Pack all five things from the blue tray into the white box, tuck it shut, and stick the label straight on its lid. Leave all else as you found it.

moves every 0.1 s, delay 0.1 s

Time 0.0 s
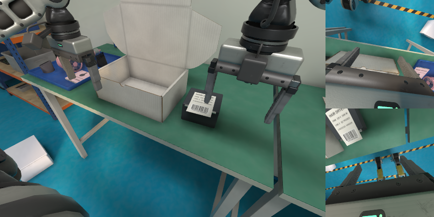C540 R536554313500600500585500447110e586510262 L440561351500600500415500552110e391532305 E532540

hold
R500498500 L500498500e500498500
R500493500e500493500 L500493500e500493500
R500486500e500486500 L500486500e500486500
R500479500e500480500 L500479500e502488503
R500474500e499477500 L500474500e505493507
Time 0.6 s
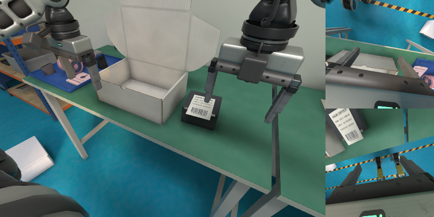C540 R536553313500600500585500447110e586509262 L440560351500600500415500553110e391533306 E532540

R500476500e499478500 L500476500e505491506
R500479500e500480500 L500479500e502485503
R500481500e500480500 L500481500e500480500
R500481500e500480500 L500481500e500479500
R500480500e500480500 L500479500e501481501
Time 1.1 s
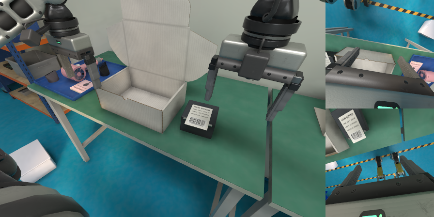C540 R536553313500600500585500447110e586509261 L440559351500600500415500552110e393536307 E532540

R500480500e500480500 L500480500e500481500
R500481500e500480500 L500481500e500479499
R500480500e500480500 L500481500e500480500
R500480500e500480500 L500480501e500480500
R500484500e501482500 L500484500e496470495
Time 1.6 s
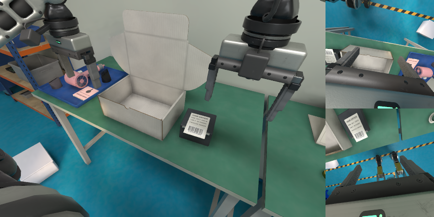C540 R536552313500600500585500447110e586509261 L440559351500600500415500552110e393536307 E532540

R500491500e501488501 L500491500e494467492
hold
hold
hold
hold
